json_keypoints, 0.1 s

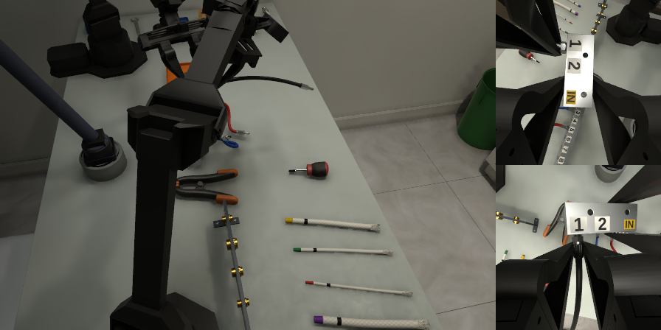R 278 -78 240, -34 -4 -94, -18 98 2, 10. L 235 -37 233, 11 -69 -71, -98 -18 2, 30. Camera 151 -651 672, 20 62 -76, 95 -32 0
{"right": {"points": [318.1, -73.2, 353.2, 280.3, -92.2, 239.9, 275.0, -62.8, 240.7]}, "left": {"points": [221.3, 45.6, 318.0, 210.6, -41.9, 232.9, 259.4, -33.1, 232.1]}}

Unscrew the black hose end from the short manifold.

{"right": {"points": [323.1, -89.0, 350.6, 280.3, -90.3, 237.8, 275.8, -65.0, 242.2]}, "left": {"points": [221.4, 45.6, 318.0, 212.6, -41.6, 232.9, 257.4, -33.4, 232.1]}}
